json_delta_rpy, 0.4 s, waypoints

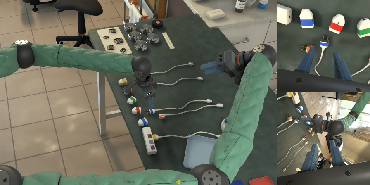R 871 -439 351, -21 81 -54, -56 36 75, 26. L 849 -226 75, 18 -16 -97, 64 77 -1, 40. Camera -147 -793 1210, 61 39 -69, 57 -82 5

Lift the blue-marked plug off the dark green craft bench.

{"right": {"position": {"x": 8.3, "y": 4.1, "z": 14.0}, "rotation": {"roll": 3.7, "pitch": 11.9, "yaw": -6.4}}, "left": {"position": {"x": 1.7, "y": -1.0, "z": -3.2}, "rotation": {"roll": 0.0, "pitch": -0.4, "yaw": 2.5}}}
